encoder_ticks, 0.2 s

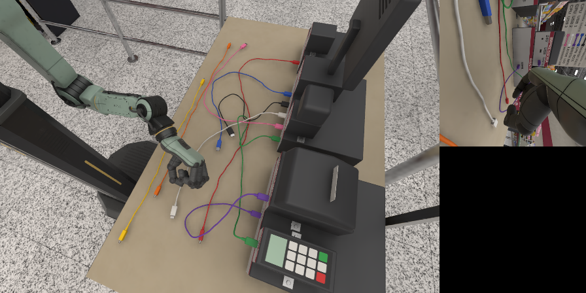R joints 93 1 106 -38 -56 -20, -95 -532 56, -78 -12 -61, 11 -99 6, 9, tips 22 36 129, 24 76 130, 8 52 89, -14 48 80. Torso joints 654. Base. Camera -218 -719 679, 42 20 -89, 35 -94 -5
3110,2059,3254,1611,1414,1818,9,22,36,129,24,76,130,8,52,89,-14,48,80,654,0,0,2048

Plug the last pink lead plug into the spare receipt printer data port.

3086,2063,3275,1610,1372,1828,12,22,34,129,23,78,130,8,52,89,-14,48,80,654,0,0,2048
